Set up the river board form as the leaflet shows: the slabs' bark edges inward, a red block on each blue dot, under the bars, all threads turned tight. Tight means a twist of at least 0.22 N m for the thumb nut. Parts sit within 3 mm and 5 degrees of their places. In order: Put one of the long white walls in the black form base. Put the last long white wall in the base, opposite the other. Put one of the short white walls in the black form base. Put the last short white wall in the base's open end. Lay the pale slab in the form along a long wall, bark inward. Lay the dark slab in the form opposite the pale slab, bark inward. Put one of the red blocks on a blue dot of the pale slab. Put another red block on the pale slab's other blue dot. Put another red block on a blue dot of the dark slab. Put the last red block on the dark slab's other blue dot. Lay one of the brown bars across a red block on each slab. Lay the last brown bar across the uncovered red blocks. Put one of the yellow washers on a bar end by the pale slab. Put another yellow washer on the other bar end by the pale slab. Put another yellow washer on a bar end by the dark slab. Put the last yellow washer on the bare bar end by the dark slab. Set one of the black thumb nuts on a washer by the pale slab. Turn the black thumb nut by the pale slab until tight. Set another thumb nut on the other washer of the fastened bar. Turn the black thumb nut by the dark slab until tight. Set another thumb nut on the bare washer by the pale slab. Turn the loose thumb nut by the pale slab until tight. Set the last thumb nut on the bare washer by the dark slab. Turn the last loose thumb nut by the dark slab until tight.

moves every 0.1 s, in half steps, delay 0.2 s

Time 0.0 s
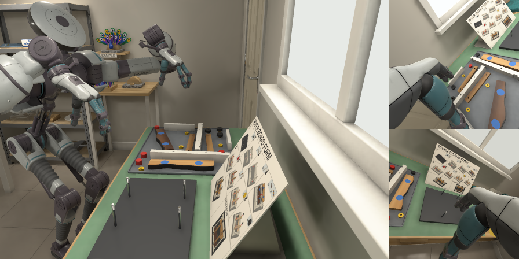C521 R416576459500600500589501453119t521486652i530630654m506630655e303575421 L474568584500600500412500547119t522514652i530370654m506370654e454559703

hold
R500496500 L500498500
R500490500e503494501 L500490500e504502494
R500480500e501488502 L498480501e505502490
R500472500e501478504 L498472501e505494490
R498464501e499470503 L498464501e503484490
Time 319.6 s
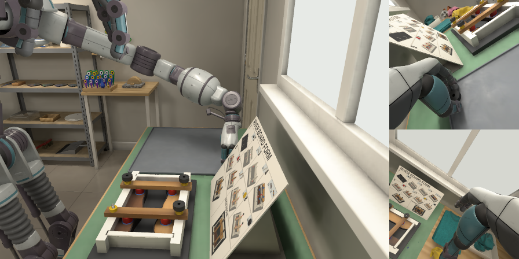C521 R457507355500600500600500495119t521486652i530630654m506630655e333484303 L532632497500600500505500600026t522466653i534421654m509419654e445539570

Lt501491498i499505499m500505498
Lt501490498
Lt501489498i499506499m499507498
L500498498t501488497i499506498
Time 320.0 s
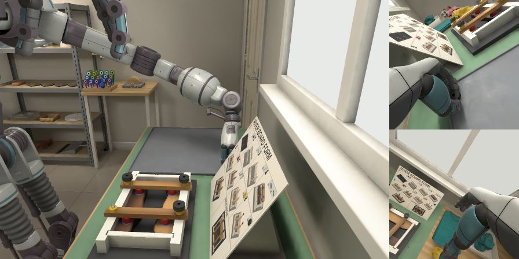C521 R457506355500600500600500495119t521486652i530630654m506630655e333484303 L532632497500600500505500600025t522465653i533421654m509419654e445539570

L496484496502498500500i499507498m500507498
L489470491502496500500t501487497m500507498
L470462478500490500500
L447464462500484500500t501486497e484474559
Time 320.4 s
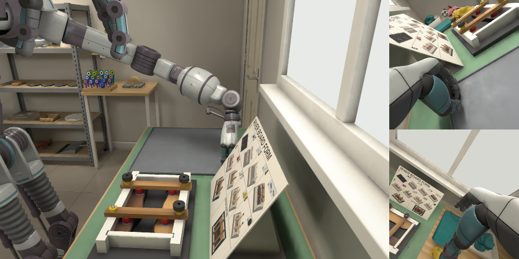C521 R457506355500600500600500495119t521486652i530630654m506630655e333484303 L531628496500600501503499600024t522465653i533422654m509420654e444537572

L427462449500480500500t501485496i499507498m500508497e483468565
L420458442498478500500t501483496i499508498m500509497e484462559
L414458438498476500500
L416458436498474500500
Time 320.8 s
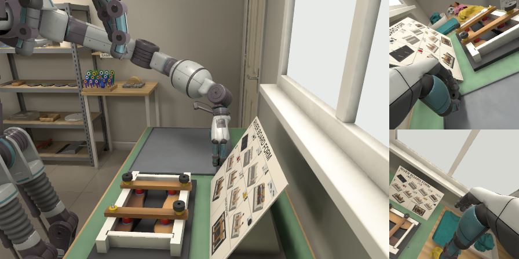C521 R457506355500600500600500495119t521486652i530630654m506630655e333484303 L515620485500600501487499599024t522465653i533422654m509420654e441530585

L415460432498474502500
L415464432498472502500
L417470430498472502500
L415478428498472502500
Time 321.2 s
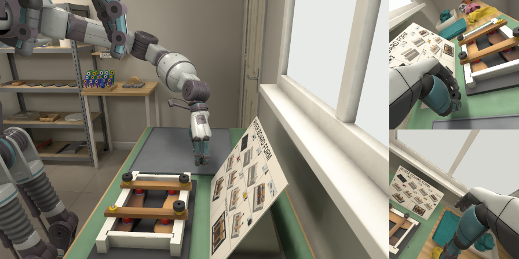C521 R457507355499600500600501495119t521486652i530630654m506630655e333484303 L499613472500600501470499595024t522465653i534422654m509420655e441522590

L413484426500470502500
L417484424500468500500
L421484420500468500500
L422488416500468500500
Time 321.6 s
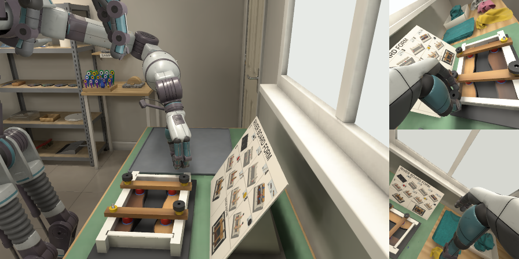C521 R457506355499600500600501495119t521486652i530630654m506630655e333484303 L479608454499600500448499585024t522465653i534422654m509420655e441527587

L424492414500466498500e511560431
L426494413500466498500
L430494411500466500500
L432496409500464500500
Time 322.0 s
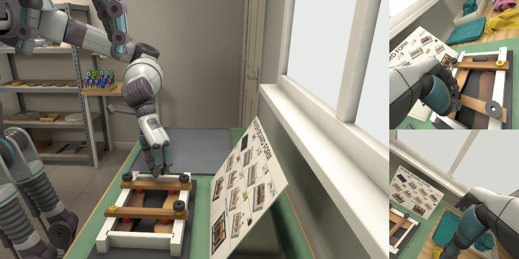C521 R457506355499600500600501495119t521486652i530630654m506630655e333484303 L465607439500600500431500572024t522465653i534422654m509420655e443540573

L434500411502464500500e507556380
L440502414502468498500e503548378
L451504424502472498500e496542389
L458508437502476500500e491536405
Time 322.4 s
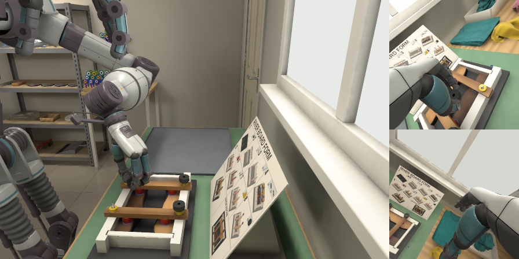C521 R457506355499600500600501495119t521486652i530630654m506630655e333484303 L451606420500600499415500552024t522465653i534422654m509420655e444552550

L471508456502482500500
L480508471502488500500
L487508483500494500500
L495506492500498498500
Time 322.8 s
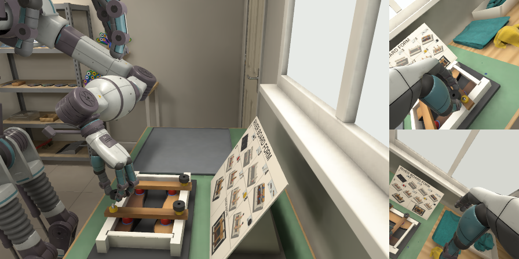C521 R457506355500600500600500495119t521486652i530630654m506630655e333484303 L444607409499600500408499539024t522465653i534422654m509420655e442558535

hold
L500500498
hold
L500500500
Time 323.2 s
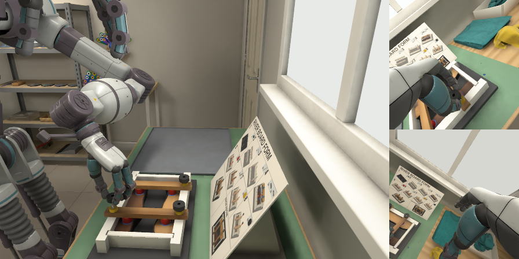C521 R457506355500600500600500495119t521486652i530630654m506630655e333484303 L444608408500600500408500539024t522465653i534422654m509420655e441559533

hold
L496502502
L494504500
L496510500
L498512500
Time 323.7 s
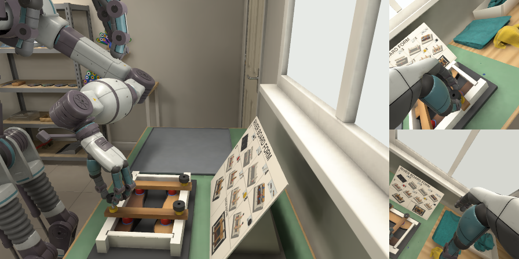C521 R457506355500600500600500495119t521486652i530630654m506630655e333484303 L443608408500600500408500539024t522465653i534422654m509420655e441560533

L502512500
L504510500
L502510500
L500508500500498500500
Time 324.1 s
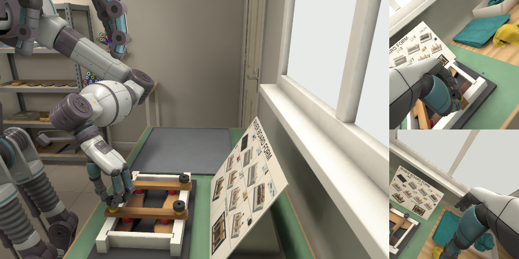C521 R457506355500600500600500495119t521486652i530630654m506630655e333484303 L444611408500600500408500539024t522465653i534422654m509420655e440561533

L500506500
hold
hold
L502504500500544500500e524464536
L502504500500586500500
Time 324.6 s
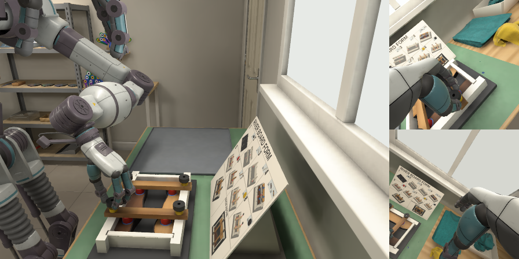C521 R456506355500600500600500495119t521486652i530630654m506630655e333484303 L443611408500600500408500538024t522465653i534422654m509420654e440561533

L502502502500604502500e547410570
L500502502500604502500
L500502500498594502500e546398529
L500502500498582504500
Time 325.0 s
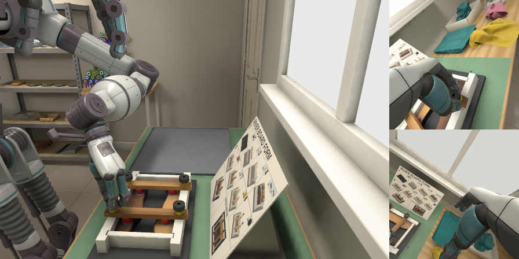C521 R456506355500600500600500495119t521486652i530630654m506630655e333484303 L443611408501600502444499583023t522465653i534422654m509421654e449544544

L500502500498566504500t501489497i499504499m500506498
L502502498498538504500t500497500i500501500m500501500
Lt500501500i500499500m500499500
L500502500
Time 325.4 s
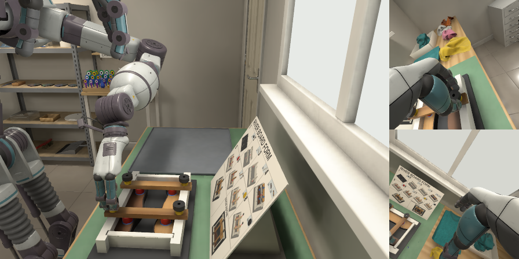C521 R457507355500600500600501495119t521486652i530630654m506630655e333484303 L443611409501600500496500600024t523466654i534422654m509421654e456527544

Li500499500m500499500
Lt500500499i500498500m500499500
Lt500503500i500496500m500496500
Lt499507500i500492500m500492500
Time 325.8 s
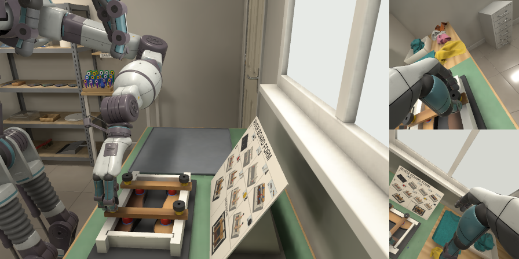C521 R457506355500600500600500495119t521486652i530630654m506630655e333484303 L443612409500600500497500600028t522468653i534420654m509419655e456527544

Lt499506500i500493500m500494500
Lt499502500
Li500498500
hold
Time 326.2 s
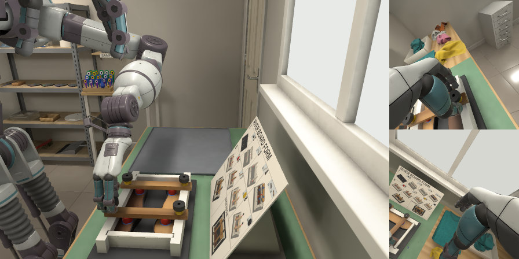C521 R457506355500600500600500495119t521486652i530630654m506630655e333484303 L443612409500600500497500600041t521473653i534412654m509412655e456527544

L508500495500498500500
L530498478500488500500
L543498459500480500500
L530500438500476500500e498520446
L503500430500474500500t501496499e494528437
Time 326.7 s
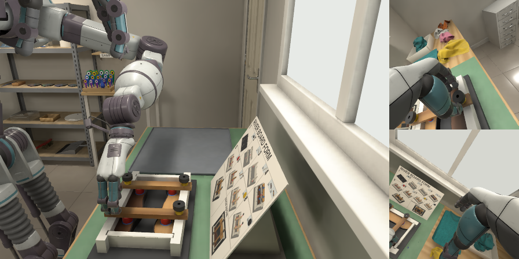C521 R457506355500600500600500495119t521486652i530630654m506630655e333484303 L449611405500600500489500599043t521476654i534412654m509412655e456529541

L472500448500474498500t503494499
L451502480500474498500t505495500
L448500526498474498500
L466498560498474498500t502501500
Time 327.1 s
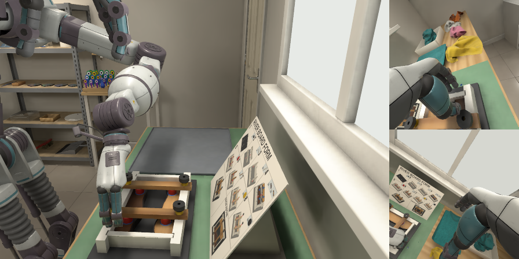C521 R457507355499600501600501495119t521486652i530630654m506630655e333484303 L445612394499600501471499596038t521470653i534412654m509412655e454536532

L499500570500474498500t499504500
L530504560500476500500t496506501e490508551
L554504530502476500500t495505501
L564502497502476500500t494502500
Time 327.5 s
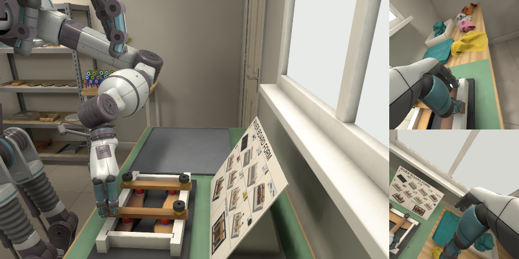C521 R456506356500600500600500495119t521486652i530630654m506630655e333484303 L443611407500600500454500589040t525472653i534412654m509412655e450542543

L555502460502476500500
L534500440500476500500t499496499
L496500442500474500500e493524433
L465500463500474498500t503496500e488528449
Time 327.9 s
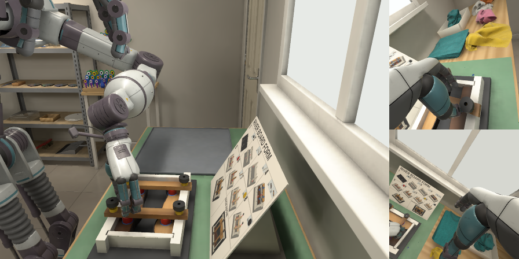C521 R457507355499600500600501495119t521486652i530630654m506630655e333484303 L455612400499600501437499578042t517475653i534412654m509412655e450544537

L440502500500474498500t505499501e481534481
L441502536500474498500t504501501e481534513
L464502562500476498500t503507501e483526535
L497504568502476498500t498509501e489516545
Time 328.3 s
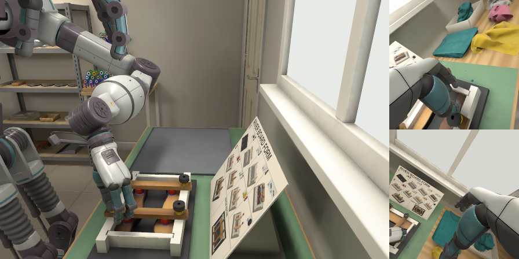C521 R457507354500600501600500495119t521486652i530630654m506630655e333484303 L445611399499600500425499566033t524465652i534412654m509412655e447550532

L534502553502476500500t496508501e494506534
L558502526502476500500t495503500e499500512
L567504489502476500500t496501500e502500476
L557502460502474500500t498497499e502504446
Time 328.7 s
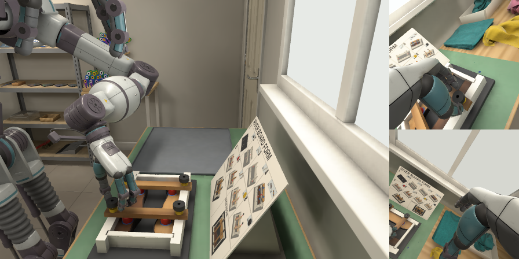C521 R456506356500600500600500495119t521486652i530630654m506630655e333484303 L450612410499600500414500551045t522477654i534412654m509412655e445553539

L522500447500474500500t501495500e495512429
L483500451500476498500t504495500
L446500474500476498500t505498500
L427502507500474498500t505501500
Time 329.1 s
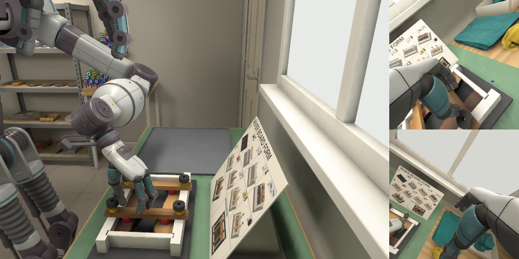C521 R457507355499600500600501495119t521486652i530630654m506630655e333484303 L455612401499600500406499533036t518469653i534412654m509412655e444555527

L439502538502474498500t503507501e480530501
L466504558502476500500t498510502e488520521
L508502563502476500500t495508501e494510534
L540504551502474500500e496504528
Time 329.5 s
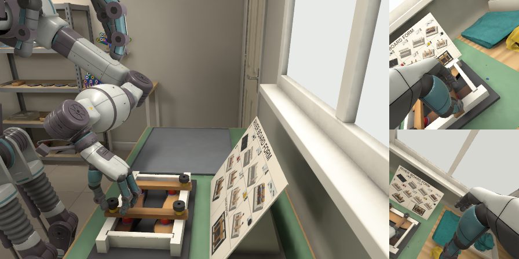C521 R456506355500600501600500495119t521486652i530630654m506630655e333484303 L445612407500600500401500517040t526472653i534412654m509412655e440561526

L565500521502476500500t496501500e502496502
L567502491502476500500t498497500e502496474
L543502463502474500500t501494500e496504444
L506500450502474500500t504494500e487510427
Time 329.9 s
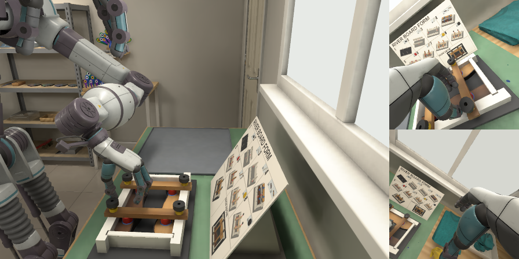C521 R457506356500600500600500495119t521486652i530630654m506630655e333484303 L456612413499600500400499499046t517478654i534412654m509412655e439562528

L461500455500476500500t506497500e477522426
L434502473500476498500t506501500e470530442
L423504505502474498500t503507501e470534468
L434502527502478498500t497511501e485516491
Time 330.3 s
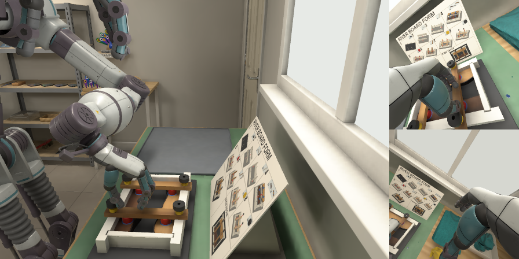C521 R457507355499600500600501495119t521486652i530630654m506630655e333484303 L452612405499600500402499480031t526463652i534412654m509412655e436565514

L464500526502488500500t495508501e498502502
L491498509t496503500e502494500
Lt498500500
Lt499498500
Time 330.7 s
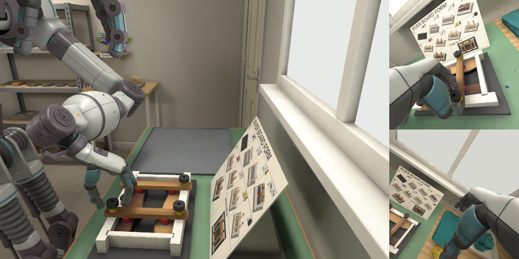C521 R456506355500600500600500495119t521486652i530630654m506630655e333484303 L443612409500600500405500470042t522474653i534412654m509412655e433568514

hold
hold
L498498500
hold
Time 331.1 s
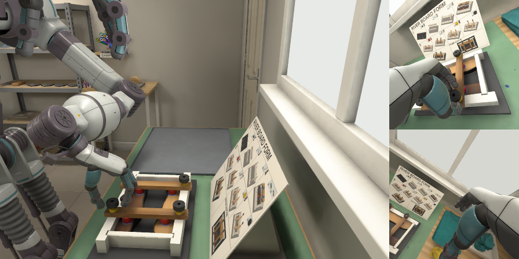C521 R457506355500600500600500495119t521486652i530630654m506630655e333484303 L443612408499600501405499470040t522472653i534412654m509412655e434567513

L500500498
hold
hold
L512498529
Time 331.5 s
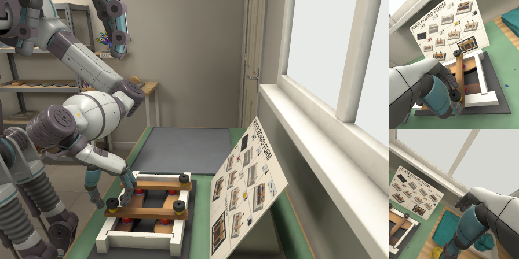C521 R457507355500600500600500495119t521486652i530630654m506630655e333484303 L443612408499600501405499470040t522472653i534412654m509412655e433567513

L530496554e516492557
L557498548e522482554
L575500517e520478526
L564500474t502495499e513480483
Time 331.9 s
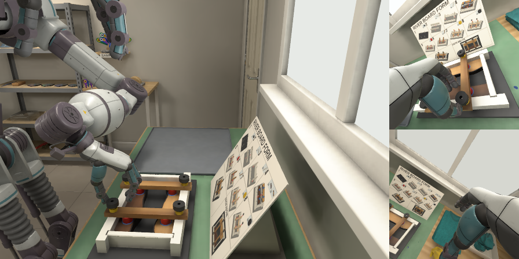C521 R456506356500600500600500495119t521486652i530630654m506630655e333484303 L451612416499600501404499471044t518476654i534412654m509412655e436566521

L534502442t504495499e504488450
L483502435t502498500e490502439
L443500452t501501500e481514451
L427498489t500504501e481520481
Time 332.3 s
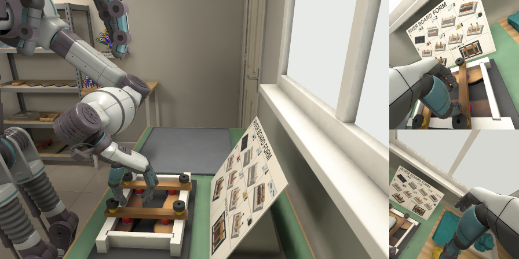C521 R457507355499600500600501495119t521486652i530630654m506630655e333484303 L457612408498600501405499470036t522469652i534412654m509412655e437563514

L436500526t498506501e487520515
L472500554t496506501e499512548
L511500565t496503500e508500563
L551502548t497500500e516488551
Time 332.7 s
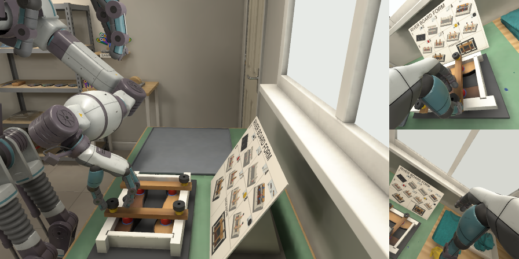C521 R456506355500600500600500495119t521486652i530630654m506630655e333484303 L445611410499600500404500470042t523475654i534412654m509412655e435567515

L573502515t499497500e518480525
L560502474t501496500e511482483
L532500444t504495500e504488450
L480502436t503497500e490502439
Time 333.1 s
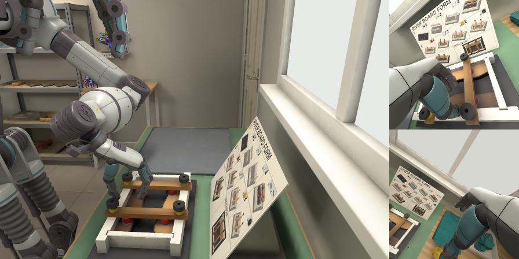C521 R457506356500600500600500495119t521486652i530630654m506630655e333484303 L457612415499600501404499470042t518474654i534412654m509412655e438563520

L441502452t503500500e482514449
L427500487t501504500e481520481
L434500523t498507500e487522515
L472500554t496506500e499512548
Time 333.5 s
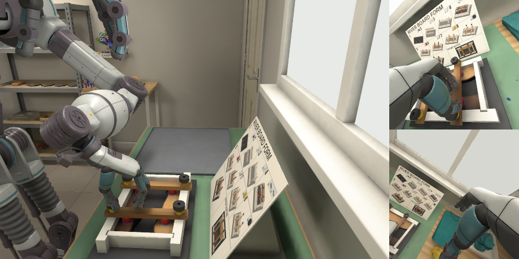C521 R457507355499600501600501495119t521486652i530630654m506630655e333484303 L449612405499600501405499470036t525468653i534412654m509412655e435565511

L509502567t496504500e508500563
L551502550t498501500e514488553
L573502519t498496500e518482527
L562500474t501495500e513482483
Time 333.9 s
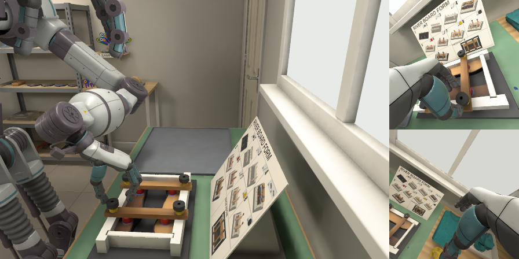C521 R456506356500600500600500495119t521486652i530630654m506630655e333484303 L449612416499600500404500470045t519478653i534412654m509412655e436566521

L532502442t504494500e504488448
L480502436e490502439
L441500452t502500500e482514449
L425500487e481520481
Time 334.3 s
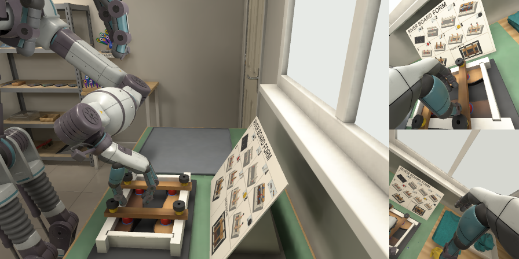C521 R457507355499600500600501495119t521486652i530630654m506630655e333484303 L455612406499600501405499470035t522467653i534412654m509412655e437563514

L429500517t498506501e483522507
L458500525t497505501e491514515
Lt498503500
L498502500t499500500
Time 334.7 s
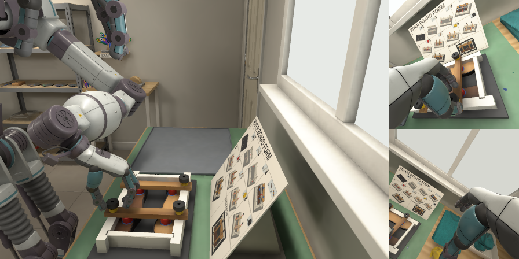C521 R456506355500600500600500495119t521486652i530630654m506630655e333484303 L444612408499600500405500470040t522473653i534412654m509412655e434567513

Lt500499500
L498502498500500500500
hold
L505500518
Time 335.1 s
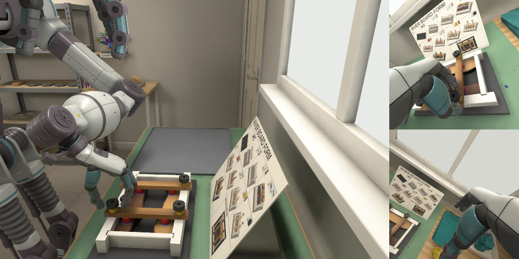C521 R457507355499600500600501495119t521486652i530630654m506630655e333484303 L444612408499600501405499470040t521473654i534412654m509412655e434567513

L517500545
L540500553e516490555
L566500533e521480540
L570500497t501496499e518478503
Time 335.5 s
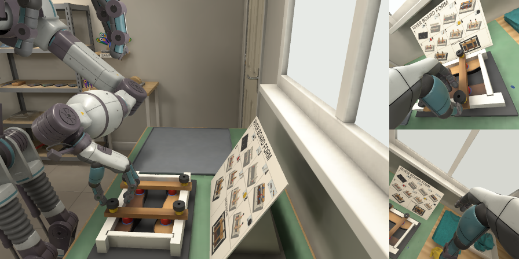C521 R456506355500600500600500495119t521486652i530630654m506630655e333484303 L447612415499600500404499470044t521476654i534412654m509412655e435566520

L553500456t504494499e509482463
L511500435e496494440
L460502437t504499500e484508439
L430502467t501502501e481518463
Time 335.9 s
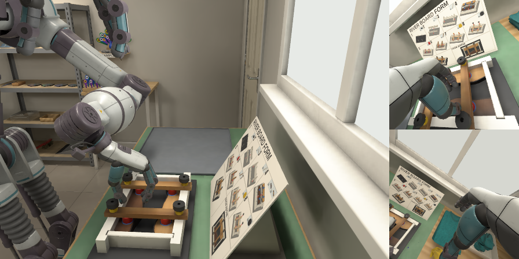C521 R457507355499600500600501495119t521486652i530630654m506630655e333484303 L456612408499600501405499470037t522469653i534412654m509412655e438563515

L425500505t499505501e482522495
L446498524t498504501e489516513
L477498518
L494500504t499501500
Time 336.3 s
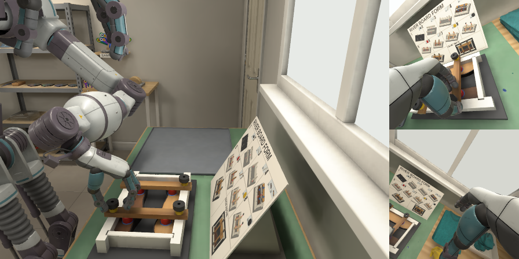C521 R456506355500600500600500495119t521486652i530630654m506630655e333484303 L444612407500600500405500470039t523472653i534412654m509412655e434567512

L500502496
hold
hold
hold
